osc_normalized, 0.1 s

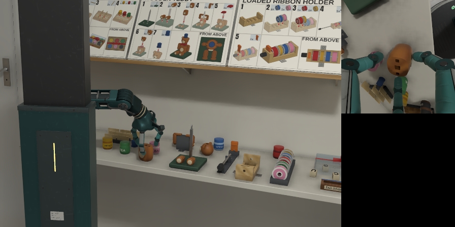R 173 -264 63, 31 -3 -95, -38 91 -15, 67, tips 0 -42 153, 36 21 153, -36 21 153. Base. Camera -1573 -461 641, 97 6 -24, 6 -100 2

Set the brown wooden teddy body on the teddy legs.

[0.002, 0.000, -0.015, 0.000, 0.000, 0.000, 0.22, 0.000, 0.011, 0.000, -0.010, -0.006, 0.000, 0.010, -0.006, 0.000, 0.000, 0.000, 0.000]
